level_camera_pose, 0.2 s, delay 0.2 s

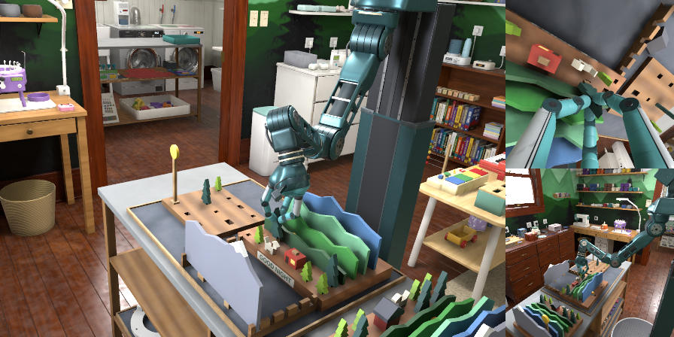R 102 523 947, -12 98 17, -58 -21 79, 5, tips 0 -7 149, 12 7 152, -10 6 152. Base. Camera 645, 3 39 92, 100 -6 0
R525631487488598517442479579005t500500500i500500500m500500500 B500500500

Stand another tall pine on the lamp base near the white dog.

R526631487483596521442473577003t500508495i475490484m526490483
